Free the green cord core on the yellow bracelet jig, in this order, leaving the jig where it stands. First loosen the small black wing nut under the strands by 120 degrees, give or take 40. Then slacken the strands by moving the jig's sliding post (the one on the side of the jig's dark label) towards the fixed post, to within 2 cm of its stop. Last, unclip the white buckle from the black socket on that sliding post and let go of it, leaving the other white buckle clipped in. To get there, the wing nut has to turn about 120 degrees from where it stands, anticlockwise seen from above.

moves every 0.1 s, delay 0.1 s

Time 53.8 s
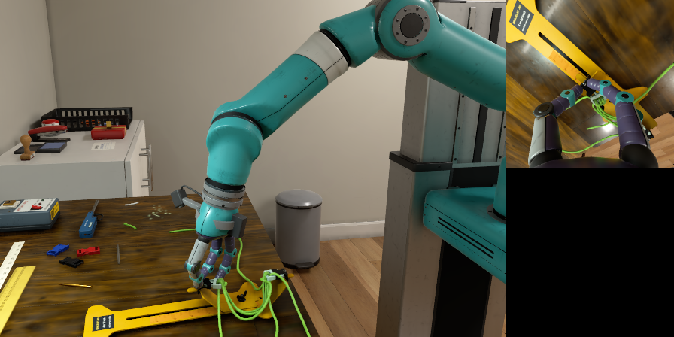C515 R481585408479598501550510586017t500483620i510504621m490526624e548494415

R500503497500512498500
R501503497500511498500
R501503498500507498500
R501503498500503499500
hold
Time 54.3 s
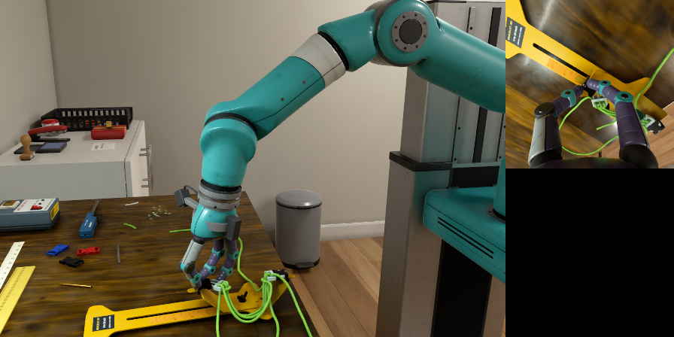C515 R481585408482598505565509576016t500484620i510503621m490526624e547495414

hold
hold
R501501499t500499500i500506502m500494499
R501498500i500502501m500498500
R501496500i500501500m500501500
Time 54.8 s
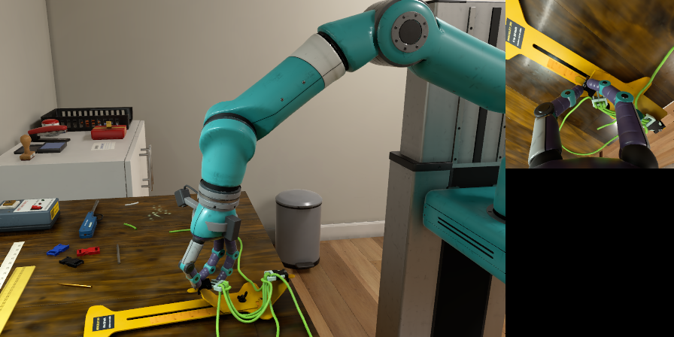C515 R481584408482598505566508575016t500484620i510503621m490525624e547495414

R501495500t500498500i500502500m500502500
R501496499500497498500t500497500i500503500m500504500
R502498499500493497500t500495500i500505500m500505500
R504498500500489495500t500493501i500516501m500505499
R506498500500487494500i500519501m500501499
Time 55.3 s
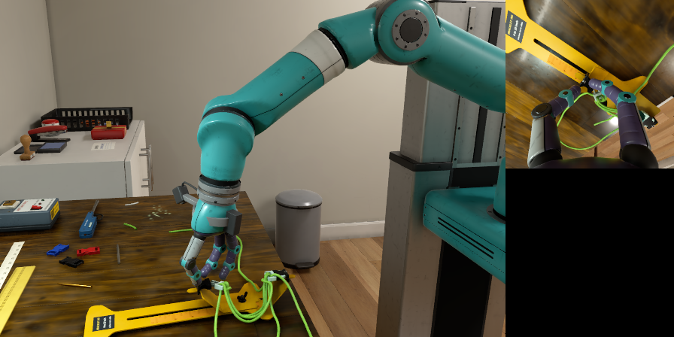C515 R482583407485599504561506579024t500480620i510507621m490529624e548495414

R507499500499485493500t500495501i500516501m500497499
R507500499499485492500t500497501i500510501m500495500
R506500499499486493500m500496500
R505500499500488494500
R504500500500492496500
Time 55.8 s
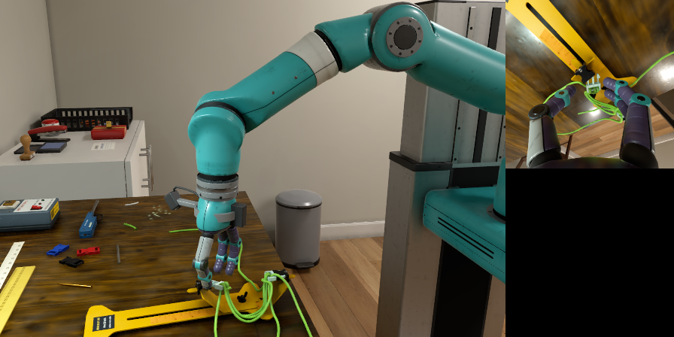C515 R485582407497600500539501592037t500474622i510525623m490527623e546497415

R502501500500495498500
hold
hold
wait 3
R502504501500501500500t500504500i500495500m500495500
R503508502500502500500
